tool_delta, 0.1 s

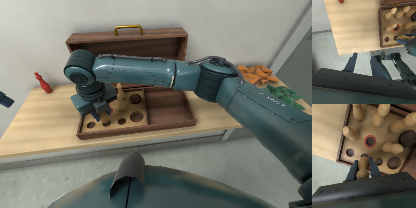R -183 389 302, -10 99 14, 77 -1 63, 30. L -387 255 243, 4 98 17, 98 -1 -22, 40. Base. Head -8 48. Camera 1316, 0 74 67, 100 0 0

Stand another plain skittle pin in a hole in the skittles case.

R499500503501500500493 L500500500 B500500500 E500500
